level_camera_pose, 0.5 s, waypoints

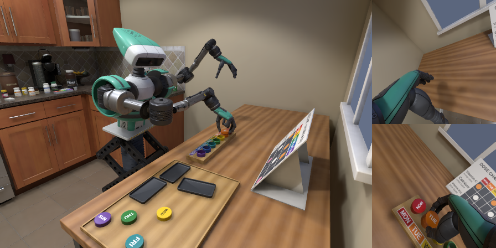R 212 406 1022, 0 100 0, 97 0 -24, 38, tips 15 21 124, 24 73 125, 7 75 125, -10 42 56, -22 41 51. L 258 156 1335, 1 100 0, -100 1 1, 96, tips 15 12 123, 21 -106 124, 4 -106 125, -13 -107 122, -28 -104 102. Base. Camera 464, 0 34 94, 100 0 0
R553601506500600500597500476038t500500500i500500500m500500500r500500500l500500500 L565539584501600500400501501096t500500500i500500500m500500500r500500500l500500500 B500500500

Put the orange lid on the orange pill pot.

R553604506500600500597500476023t500510499i499495500m500494499 L564539583
